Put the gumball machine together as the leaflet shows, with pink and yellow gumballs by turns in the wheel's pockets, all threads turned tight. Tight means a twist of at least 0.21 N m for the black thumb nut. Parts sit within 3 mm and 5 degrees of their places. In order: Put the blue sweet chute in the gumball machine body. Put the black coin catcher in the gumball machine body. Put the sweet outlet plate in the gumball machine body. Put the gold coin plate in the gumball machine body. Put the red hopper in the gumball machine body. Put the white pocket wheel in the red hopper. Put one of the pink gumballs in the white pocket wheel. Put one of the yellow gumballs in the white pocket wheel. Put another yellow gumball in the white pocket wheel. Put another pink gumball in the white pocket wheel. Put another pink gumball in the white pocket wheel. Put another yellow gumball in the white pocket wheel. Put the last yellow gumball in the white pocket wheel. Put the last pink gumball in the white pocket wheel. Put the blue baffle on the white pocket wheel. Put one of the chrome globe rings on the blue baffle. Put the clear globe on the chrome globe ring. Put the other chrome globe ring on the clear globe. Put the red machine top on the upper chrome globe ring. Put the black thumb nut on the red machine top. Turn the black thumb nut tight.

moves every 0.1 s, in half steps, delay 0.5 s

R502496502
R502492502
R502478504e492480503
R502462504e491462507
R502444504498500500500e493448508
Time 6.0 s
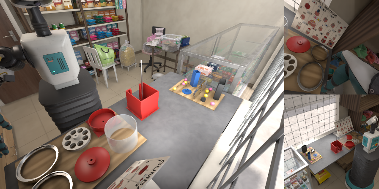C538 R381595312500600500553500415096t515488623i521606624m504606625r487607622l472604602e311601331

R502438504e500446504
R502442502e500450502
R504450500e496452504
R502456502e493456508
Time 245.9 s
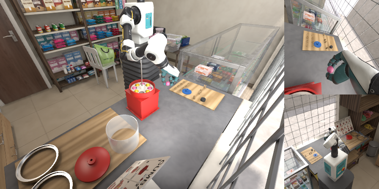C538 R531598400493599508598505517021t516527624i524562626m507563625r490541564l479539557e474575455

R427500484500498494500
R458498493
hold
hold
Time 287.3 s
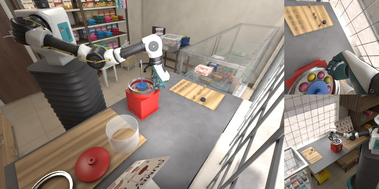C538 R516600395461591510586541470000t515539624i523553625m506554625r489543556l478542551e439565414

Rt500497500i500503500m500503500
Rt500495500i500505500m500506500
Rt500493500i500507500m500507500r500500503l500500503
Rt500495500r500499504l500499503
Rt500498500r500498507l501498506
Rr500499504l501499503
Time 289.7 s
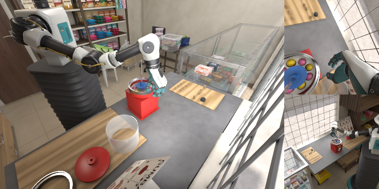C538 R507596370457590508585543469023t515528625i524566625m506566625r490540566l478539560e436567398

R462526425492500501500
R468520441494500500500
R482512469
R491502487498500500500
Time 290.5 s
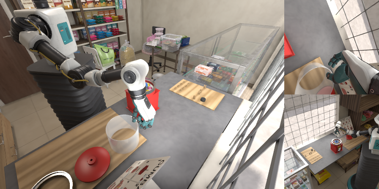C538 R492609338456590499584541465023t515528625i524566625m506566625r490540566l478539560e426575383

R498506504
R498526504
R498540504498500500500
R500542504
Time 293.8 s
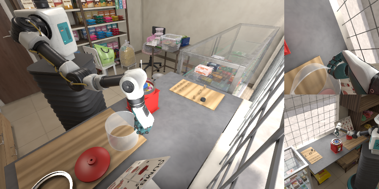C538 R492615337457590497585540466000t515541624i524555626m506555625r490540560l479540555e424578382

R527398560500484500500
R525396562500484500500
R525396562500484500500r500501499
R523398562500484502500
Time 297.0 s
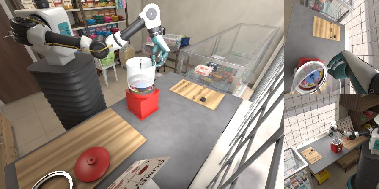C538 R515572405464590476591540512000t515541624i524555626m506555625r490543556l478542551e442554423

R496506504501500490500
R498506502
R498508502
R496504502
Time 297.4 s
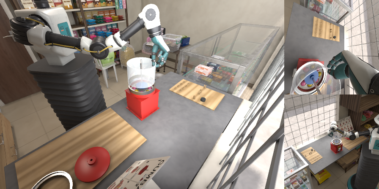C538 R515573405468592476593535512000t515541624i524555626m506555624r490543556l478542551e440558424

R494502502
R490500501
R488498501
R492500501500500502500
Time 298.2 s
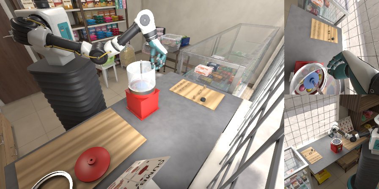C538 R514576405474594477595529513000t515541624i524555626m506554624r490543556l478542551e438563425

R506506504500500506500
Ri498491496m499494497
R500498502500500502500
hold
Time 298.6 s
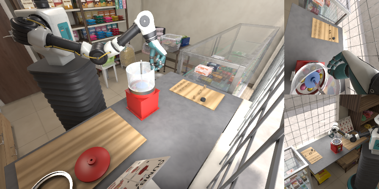C538 R513577405472593477594531513000t515541624i524555626m506555624r490543556l478542551e438563425

hold
R498496504t501509497i499494498m500496498
Rt500502500i500499500m500499500
Rt500499500i500501500m500502500
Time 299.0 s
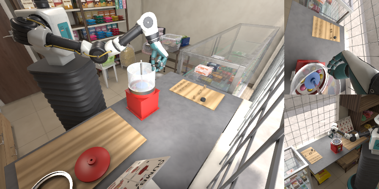C538 R515579405469592476593534513000t515541624i524555625m506554624r490543556l478542551e439561424

Rt500497500i500503500m500504500
Rt500492500i500506500m500507500r500500501l500500501
Rt500492499i499507499r500500503l501499504
Ri499504500m500503501r500499504l500499503
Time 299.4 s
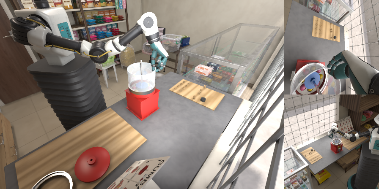C538 R515579405469592476593535513000t514541624i524555625m506555624r490543556l478542551e439561424

Rt500498499r500498507l501498505
Rt501500500r500499504l500500503
Ri500499500r499501503l500500503
Rr500500502l500500502
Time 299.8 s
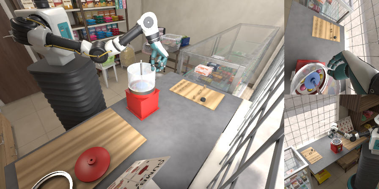C538 R515579405469592476593535513007t514537625i524558625m506559625r490543556l478542551e439561424

Rr500500502
hold
Rr500499501l501500501
R498478502r500499501
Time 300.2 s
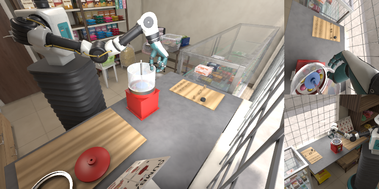C538 R515579405469592476593535513016t515531624i523562625m506562626r490541563l478540556e439561424

R498450502500500498500
R498440480502502496500l500499501
R496452448504502494500t500497500i500503500m500503500
R493476413506502494500
R486492393
R477514388504500498500
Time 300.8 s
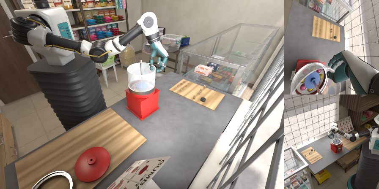C538 R515578405469592476593535513015t515532624i523562625m506562626r490540565l479540559e439560424

R466532393504500498500
R455548402504500500500
R449556412504500502500
R444558415
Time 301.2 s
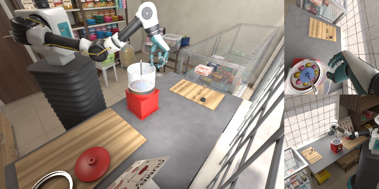C538 R514570396472593479594532513019t515530624i523564625m506564626r490540566l479539560e441557417

R440558415502500504500
R437554413504500504500
R435552411504498504500
R435546413504498504500
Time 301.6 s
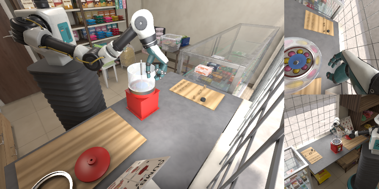C538 R509575374472594482594530513021t515529624i523565625m506565626r490540566l479539560e438563402

R432546414504500506500
R428544418504500506500
R426546418504500506500
R424544420504498506500
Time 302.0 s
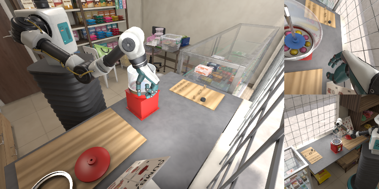C538 R497588357470594484594532514021t515529624i523565625m506565626r490540566l479539560e429574388

R424544422504498506500
R422544422504500506500
R422544422504500504500
R420544422504500504500
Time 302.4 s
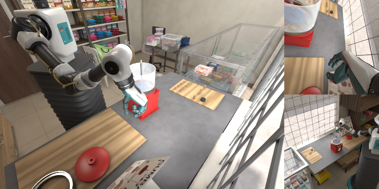C538 R484597339467593486592535516021t515529624i523565625m506565626r490540566l479539560e417579373

R420544424
R420542426502500502500
R418540425502500500500
R416540425502500500500
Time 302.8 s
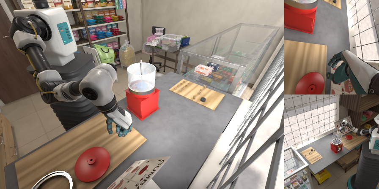C538 R469607323463592488590539518021t515529624i523565625m506565626r490540566l479539560e403581360

R413540427502502500500
R423536436
R434530449
R454518468
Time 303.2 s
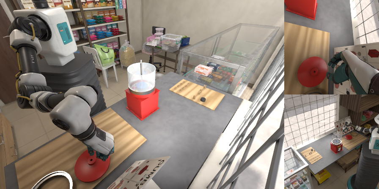C538 R454616308460591490589541519021t515529624i523565625m506565626r490540566l479539560e388578350

R479506488
hold
hold
R500496504
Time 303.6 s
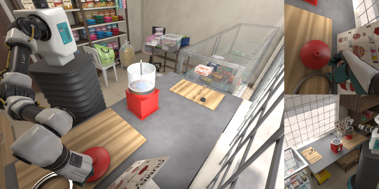C538 R438625293460591492589541519021t515529624i523565625m506565626r490540566l479539560e377574343

hold
R500496504
hold
hold
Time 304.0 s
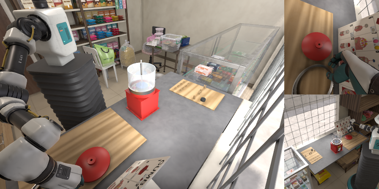C538 R432628288460591492589541519021t515529624i523565625m506565626r490540566l479539560e374572342

hold
R500516504
R498534504500500498500
R498544504
R498538502
R500534504
R500530504
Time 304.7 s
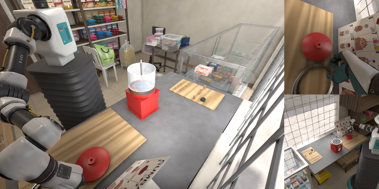C538 R432628288460591492589541519021t515529624i523565625m506565626r490540566l479539560e374572342

R498518504
hold
hold
Rt500505500i500496500m500494500
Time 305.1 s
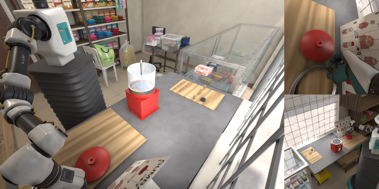C538 R432637288461592492590540519021t515529624i523565625m506565626r490540566l479539560e377576345

hold
Ri500495500m500494500
R500496504t500504500i500495500m500494499
Ri500495500m500494499
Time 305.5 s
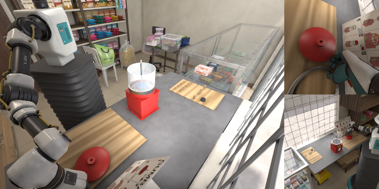C538 R432640289461592492590540519021t515529624i523564625m506565626r490540566l479539560e378576345

Rt500503500i500495500m500495500
Rt500504500i500495500m500496500
Rt500504500i500495500m500501500
Rt500503500
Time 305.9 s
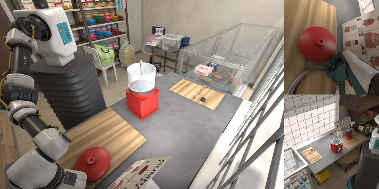C538 R432640288461592492590540519010t515534624i523560625m506558626r490540566l479539560e378576345

Rt500506498i499497498m500496498l500500499
Rt501512495i498495497m500493497r500500497l501500497
Rt501514495i498494497m500492497
Rm500494497r500500497l501501497
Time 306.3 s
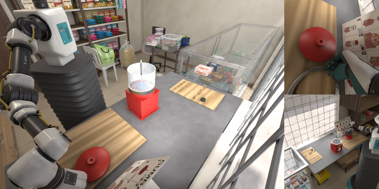C538 R432640289461592492590540519002t515537625i524554626m506553626r490540566l479539560e378576346

Ri499494498m499493497r500500497l501501497
Rt501514495
Rr500500497l500500498
hold
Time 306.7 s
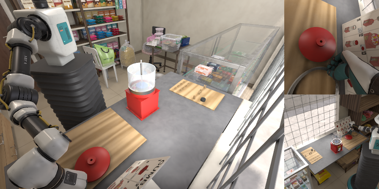C538 R432640289461592492590540519000t515538624i523553625m506553625r490540564l479539558e379576346

Rt502515495r500501497l500500498
R498482502t502515494m500493496l500501498
R498460502t502516494i498494497m500492496
R506438506500502502500r499501498l500501499
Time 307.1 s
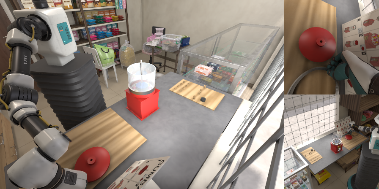C538 R432640289461592492590540519000t515538624i523552625m506552625r490540561l479540555e378576346

R517426515
R538426531500502502500
R561430547500502500500i499494498r500502499l500501499
R578436560
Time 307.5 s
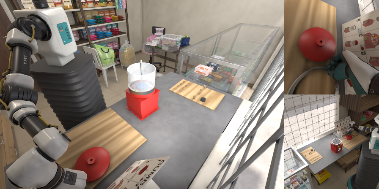C538 R432639289461592492590540519000t515538624i523552625m506553625r490541558l479540552e378576345

R585438567500504500500
R585440567
R583440567500504500500
R581438568
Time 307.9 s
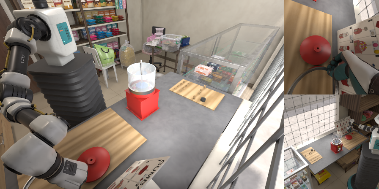C538 R437626292460591492590541518000t515538624i523552625m507553625r490542556l478541551e377573343

R577438568500504502500
R577438570500504502500
R579436572500504500500
R577438572500504500500
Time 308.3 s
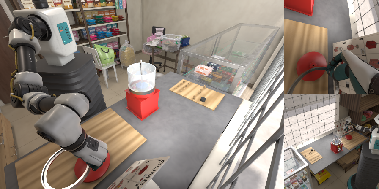C538 R454615304460592493590540516000t516538624i523552625m507553625r490543556l478542551e388576348

R575438572500504500500
R572436574500504500500
R570436576500504500500
R566436577498504500500
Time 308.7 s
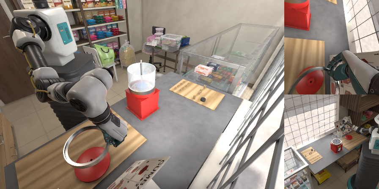C538 R470603317460592494591540514000t515538624i523552625m507553625r490543556l478542551e405575357

R566436581498504500500
R562434581498504500500t501515494i499495498m499491495
R558430583500504500500
R554428582500504502500
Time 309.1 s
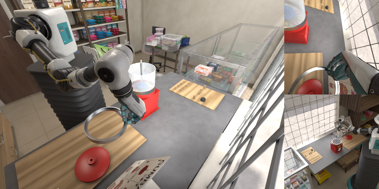C538 R487590333460592496591540511000t515538624i523552625m507553625r490543556l478542551e424567371

R548424582
R543422586500502502500
R537422587502502502500
R533428593502502502500
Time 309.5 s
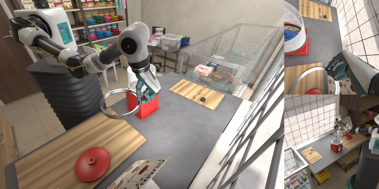C538 R498579347460592496591540508000t515538624i523552625m507552625r490543556l478542551e433559379

R528436601500504500500
R526452608500506500500
R521466612500508500500
R518480608498510500500
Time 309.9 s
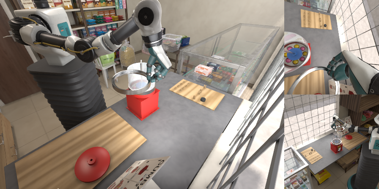C538 R508565363459591498591541507000t515538624i523552625m507552625r490543556l478542551e441545390

R512496597498514498500
R507520571498514498500i499496499
R501548536500510498500
R499564512
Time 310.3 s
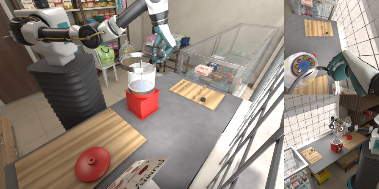C538 R515554382459591500591541504000t515538624i523552625m507552625r490543556l478542551e445534401

R498562502
R496542502
R496518504
hold
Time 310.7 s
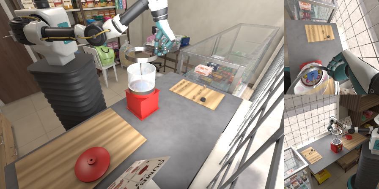C538 R517557400460592502592540495000t516538624i523552625m507552625r490543556l478542551e445538413

hold
hold
hold
hold
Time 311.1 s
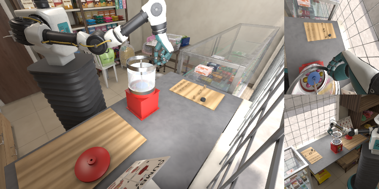C538 R517567399460592503592540495000t516538624i523552625m507552625r490543556l478542551e444546414

R496496500
hold
hold
hold
hold
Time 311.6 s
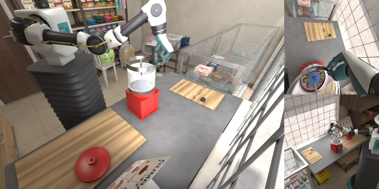C538 R517567400460592503592540495000t516538624i523552625m507552625r490543556l478542551e444546414

R492496503501500492500
R486498503501500484500
R484500503501500484500
R488502503499500490500
R494504504
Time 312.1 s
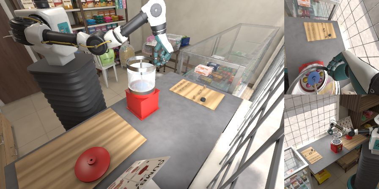C538 R517567399460592503592540495000t516538624i523552625m507552625r490543556l478542551e444546414

R496508504
R500504502
R502502502
R504500502
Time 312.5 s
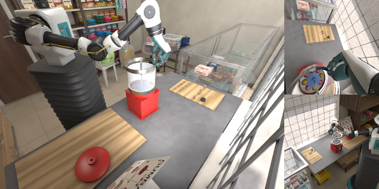C538 R516568399469595503595532495000t516538624i523552625m507552625r490543556l478542551e443553414

R504500502500500502500
R504500502
R502502502502500504500
R500504502502500506500
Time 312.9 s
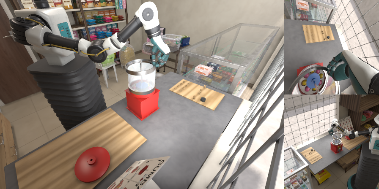C538 R515570399469595503595531495000t516538624i523552625m507552625r490543556l478542551e442556415

R500506502
R498506504500500506500
R498506504500500506500
hold
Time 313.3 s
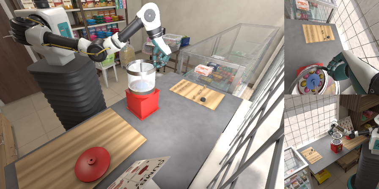C538 R517570399469595503595532495000t516538624i523552625m507552625r490543556l478542551e442555415

R498498504
hold
hold
hold
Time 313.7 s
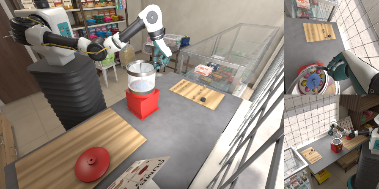C538 R517572399465593503593535495000t516538624i523552625m507552625r490543556l478542551e442554414

hold
hold
R498496504t500515494i500496498m499490495
hold
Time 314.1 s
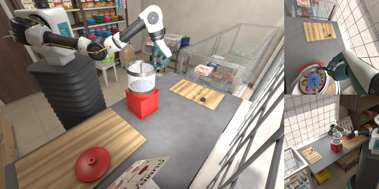C538 R517573399464593503593536495000t516538624i523552625m507552625r490543556l478542551e443553414

hold
R498498504t500509497i499498499m499494497
Rt500501499i499500500m499499499
Rt500498500i500502500m500502500
Rt500497500i500504500m500504500
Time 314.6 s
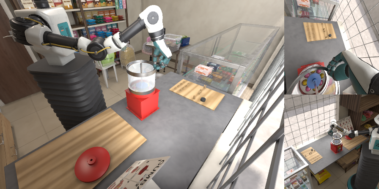C538 R517573399464593503593536495000t516538624i524552625m507552625r490543556l478542551e443553414

Rt500494500i501509500m500510500r500499501l500499501
Rt500493500i500508500r500499502
Rt499497500r500498506l501498505
Rm499502501r500499504l501499504
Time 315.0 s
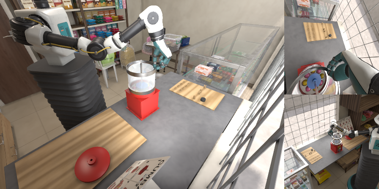C538 R517573400464593503593536495000t516537624i524553625m507552624r490543556l478542551e443553414

Rr500497504l501499506
Rt500501500r500499505
Rl500499503
Rr500501503
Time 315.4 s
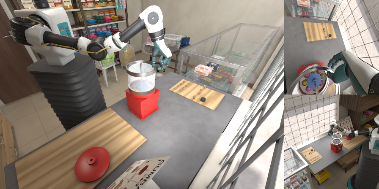C538 R517573400464593503593537495016t516530624i524561625m507561624r490542557l478541552e443553414

Rl500500501
R498494502
R498484502
R498472504
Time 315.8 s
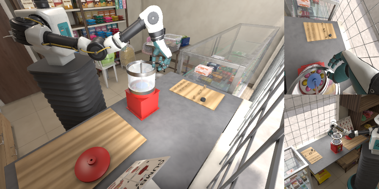C538 R517573400464593503593537495016t515531624i524562625m506563625r490540564l479539558e443553414

R498466504
R496468504
R496476502
hold
hold
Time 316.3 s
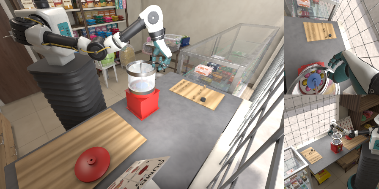C538 R517572400464593503593537495016t515531624i524562625m506563625r490540566l478539559e443552414

hold
Ri500501501m500499500
Rt500492502i500510503m500493495
Rt500478503i498525503m499482480
